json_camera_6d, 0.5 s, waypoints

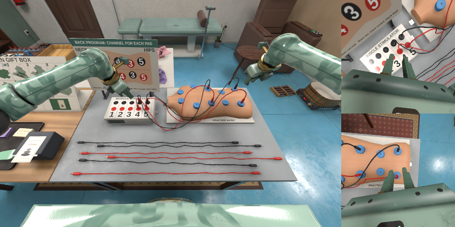R 382 -159 605, 8 25 97, 95 -31 0, 23. L -196 -92 590, 22 34 92, 63 67 -40, 24. Base. Head 0 53. Camera 593, 0 -61 -79
{"right": {"position": [0.382, -0.159, 0.605], "rotation": [-0.298, -0.918, 0.261, 0.951, -0.310, -0.004], "gripper": 0.023}, "left": {"position": [-0.196, -0.092, 0.590], "rotation": [0.745, -0.663, 0.068, 0.630, 0.668, -0.396], "gripper": 0.024}, "base": [0.000, 0.000, 0.000], "head": [0.001, 0.919]}

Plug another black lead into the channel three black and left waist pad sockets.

{"right": {"position": [0.342, -0.084, 0.550], "rotation": [-0.633, -0.541, 0.553, 0.705, -0.699, 0.123], "gripper": 0.023}, "left": {"position": [-0.276, -0.043, 0.550], "rotation": [0.895, -0.282, 0.347, 0.415, 0.810, -0.413], "gripper": 0.024}, "base": [0.000, 0.000, 0.000], "head": [0.001, 0.918]}
